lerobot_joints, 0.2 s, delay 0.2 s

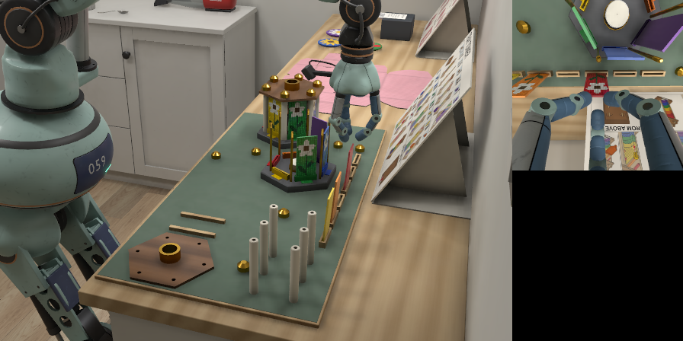R joints -8 43 72 -1 57 -51, 597 89 139, 0 1 -100, 50 86 1, 18, tips 0 -17 146, 15 9 146, -14 8 146. Torso joints 286. Base. Camera 767 -1017 634, -28 84 -46, 95 32 0
{"j1.pos": -8.2, "j2.pos": 43.1, "j3.pos": 72.2, "j4.pos": -0.9, "j5.pos": 57.3, "j6.pos": -51.2, "grip.pos": 12, "thumb_x.pos": 0.0, "thumb_y.pos": -17.0, "thumb_z.pos": 146.1, "index_x.pos": 14.7, "index_y.pos": 8.6, "index_z.pos": 146.3, "middle_x.pos": -14.2, "middle_y.pos": 8.4, "middle_z.pos": 146.2, "t1.pos": 286.3, "forward.pos": 0.0, "left.pos": 0.0, "turn_left.pos": 0.0}

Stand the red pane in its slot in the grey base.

{"j1.pos": -8.0, "j2.pos": 47.9, "j3.pos": 73.2, "j4.pos": -1.0, "j5.pos": 51.5, "j6.pos": -51.3, "grip.pos": 13, "thumb_x.pos": 0.0, "thumb_y.pos": -17.0, "thumb_z.pos": 146.1, "index_x.pos": 14.7, "index_y.pos": 8.7, "index_z.pos": 146.2, "middle_x.pos": -14.4, "middle_y.pos": 8.5, "middle_z.pos": 146.1, "t1.pos": 286.3, "forward.pos": -0.1, "left.pos": 0.2, "turn_left.pos": 0.0}
